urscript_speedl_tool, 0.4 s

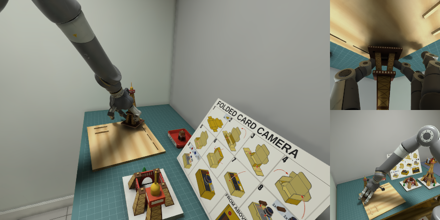R -165 408 816, 21 88 43, -90 0 43, 43, tips 0 -35 176, 30 100 174, 0 31 178, -30 97 175. Base. Camera 480, 2 40 92, 100 -5 0

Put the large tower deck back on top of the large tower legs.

speedl(in_tool([-0.003, 0.000, -0.008, 0.00, 0.00, 0.00]), a=5)
rq_move(207)
set_thumb([0.000, 0.000, 0.000])
set_index([0.000, -0.009, 0.003])
set_middle([0.000, 0.000, 0.000])
set_ring([0.000, -0.002, 0.000])
set_base([0.000, 0.000, 0.000])
